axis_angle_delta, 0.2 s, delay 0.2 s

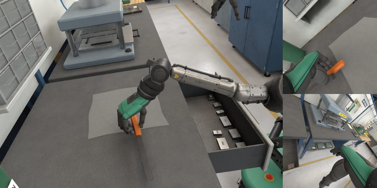R 429 48 379, 0 0 -100, 100 0 0, 96, tips 15 -12 123, 21 106 124, 4 106 125, -13 107 122, -28 104 102. L 430 708 225, 0 -1 -100, -70 -71 1, 16, tips 16 -27 125, 21 -59 126, 4 -58 125, -13 -56 122, -27 -54 109. Camera 14 1053 706, 60 -57 -56, -75 -65 -14

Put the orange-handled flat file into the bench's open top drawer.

right position: -0.1 0.0 0.1
left position: -0.1 0.0 2.7; rotation: 0.02 0.99 -0.11 0.1; gripper: 0.2; thumb: 0.1 -2.5 -0.8; index: -0.1 1.5 -0.5; middle: 0.0 0.7 -0.3; ring: 0.1 0.4 -0.1; little: 0.0 0.1 0.0
